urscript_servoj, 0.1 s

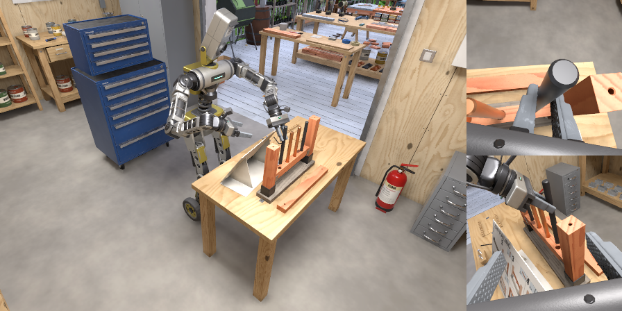R joints 46 45 -11 83 -78 82 -48, 546 -255 1145, 39 83 -40, 91 -42 0, 100. L joints 80 0 -72 58 -135 66 -139, 655 -62 1057, 63 -20 -75, -30 -95 0, 18. Torso joints 467. Base. Camera 1294 -1167 1860, -54 60 -59, 73 68 2
servoj([0.7949, 0.7797, -0.1919, 1.4538, -1.3623, 1.4229, -0.8401]) # right
rq_move(23) # right
servoj([1.3896, -0.0042, -1.2576, 1.0078, -2.3486, 1.1561, -2.4286]) # left
rq_move(214) # left
set_torso([0.467])
set_base([0.000, 0.000, 0.0000])

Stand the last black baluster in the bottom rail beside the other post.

servoj([1.3834, 0.0006, -1.2610, 1.0181, -2.3529, 1.1547, -2.4214]) # left
rq_move(255) # left
